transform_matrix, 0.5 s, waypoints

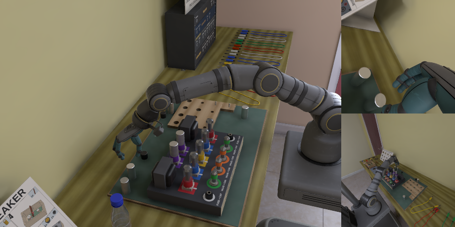R 623 304 106, -1 0 -100, 90 44 -1, 34, tips 13 16 105, 18 62 106, 3 63 106. Base. Camera 194 988 781, 32 -77 -55, -94 -35 -5
matrix: -0.439 0.899 -0.012 0.623 0.899 0.439 -0.003 0.304 0.003 -0.012 -1.000 0.106; gripper: 0.034; thumb: 0.013 0.016 0.105; index: 0.018 0.062 0.106; middle: 0.003 0.063 0.106
base: 0.000 0.000 0.000

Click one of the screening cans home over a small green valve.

matrix: -0.502 0.865 -0.009 0.627 0.865 0.502 0.002 0.307 0.006 -0.007 -1.000 0.076; thumb: 0.013 0.017 0.105; index: 0.018 0.063 0.106
